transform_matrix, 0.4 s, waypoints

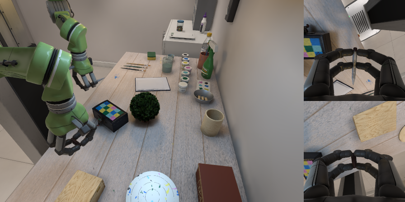R 358 -280 132, -5 -3 -100, -45 -89 5, 3, tips 19 -12 129, 18 7 130, -18 10 131, -18 -10 130. L 214 39 107, -8 4 -100, -87 49 8, 5, tips 18 11 129, 18 -9 129, -18 -10 130, -18 11 130. Camera 619 -521 533, -13 77 -63, 98 18 2
right matrix: 0.892 -0.449 -0.049 0.358 -0.451 -0.892 -0.033 -0.280 -0.029 0.051 -0.998 0.132; gripper: 0.003; thumb: 0.019 -0.012 0.129; index: 0.018 0.007 0.130; middle: -0.018 0.010 0.131; ring: -0.018 -0.010 0.130
left matrix: -0.487 -0.870 -0.076 0.214 -0.874 0.485 0.037 0.039 0.005 0.084 -0.996 0.107; gripper: 0.005; thumb: 0.018 0.011 0.129; index: 0.018 -0.009 0.129; middle: -0.018 -0.010 0.130; ring: -0.018 0.011 0.130

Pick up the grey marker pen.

right matrix: 0.750 -0.658 -0.066 0.369 -0.659 -0.752 -0.001 -0.272 -0.049 0.044 -0.998 0.162; gripper: 0.000; thumb: 0.019 -0.004 0.124; index: 0.018 -0.004 0.123; middle: -0.018 -0.007 0.118; ring: -0.018 0.003 0.123
left matrix: -0.857 -0.492 -0.156 0.236 -0.516 0.815 0.266 0.044 -0.003 0.308 -0.951 0.154; gripper: 0.000; thumb: 0.018 0.007 0.127; index: 0.018 -0.001 0.125; middle: -0.018 -0.001 0.124; ring: -0.018 0.000 0.124
